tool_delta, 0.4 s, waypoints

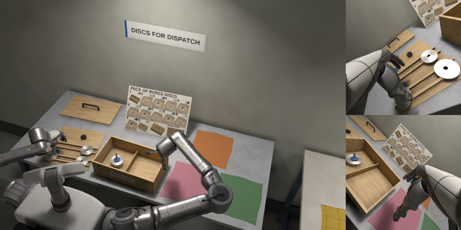R -23 1306 1075, 0 100 0, 3 0 100, 104, tips 9 -10 133, 25 112 135, 6 113 135, -11 113 131. L -635 1426 1252, 1 100 3, -26 3 -96, 87, tips 10 1 134, 26 -103 136, 6 -102 135, -11 -43 71. Base. Camera 1539, 1 68 73, 100 -2 0

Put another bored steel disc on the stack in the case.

R500500500500500500500 L434514529500500494500t500500500i500500500m500500500r500500499 B500500500
